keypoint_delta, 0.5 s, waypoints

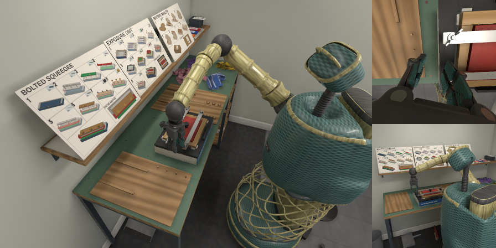R -37 790 696, 1 100 0, 63 0 77, 46. Camera 937, 1 68 74, 100 -2 0

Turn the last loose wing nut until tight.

R538501528496499496502500503
